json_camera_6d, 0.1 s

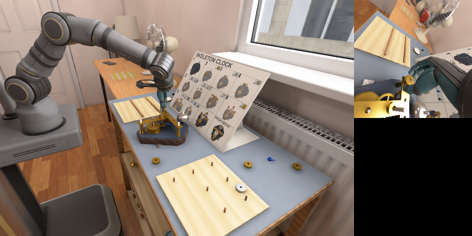R -57 -47 754, -1 87 49, 3 -49 87, 29, tips 13 18 105, 20 60 105, 5 60 106. Base. Camera 428, 1 -87 -50
{"arm": {"position": [-0.057, -0.047, 0.754], "rotation": [-1.000, -0.018, 0.022, 0.028, -0.487, 0.873], "gripper": 0.029, "thumb": [0.013, 0.018, 0.105], "index": [0.020, 0.060, 0.105], "middle": [0.005, 0.060, 0.106]}, "base": [0.000, 0.000, 0.000]}

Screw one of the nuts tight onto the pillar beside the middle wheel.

{"arm": {"position": [-0.057, -0.046, 0.752], "rotation": [-0.825, 0.276, -0.494, -0.565, -0.413, 0.714], "gripper": 0.030, "thumb": [0.012, 0.018, 0.105], "index": [0.020, 0.059, 0.105], "middle": [0.005, 0.060, 0.106]}, "base": [0.000, 0.000, 0.000]}
